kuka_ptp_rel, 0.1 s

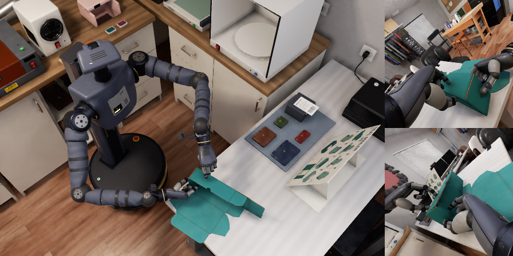R joints 39 43 -51 89 141 -17 4, 622 -93 881, 5 100 -3, 100 -5 -3, 12, tips 15 35 124, 15 81 126, 6 44 71, -10 41 63, -22 39 57. L joints 84 20 -78 79 67 -46 19, 667 -50 939, 22 -20 -96, -68 67 -30, 21, tips 15 -22 124, 15 -71 125, 7 -44 74, -9 -40 66, -21 -39 60. Torso joints 579. Base. Camera 1077 -697 2418, -34 46 -82, 82 57 -1

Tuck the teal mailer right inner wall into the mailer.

R: PTP_REL {A1 -0.25, A2 0.65, A3 -0.95, A4 1.97, A5 -0.63, A6 4.25, A7 0.95}
R: GRIP(0.0)
R: SET_thumb({thumb_x 0.1, thumb_y 2.3, thumb_z 0.0})
R: SET_index({index_x -0.9, index_y -2.1, index_z 0.0})
R: SET_middle({middle_x 0.0, middle_y 0.1, middle_z -1.4})
R: SET_ring({ring_x 0.1, ring_y -0.2, ring_z -0.9})
R: SET_little({little_x 0.5, little_y 0.1, little_z -1.7})
L: GRIP(16.9)
L: SET_thumb({thumb_x 0.6, thumb_y -1.1, thumb_z 0.0})
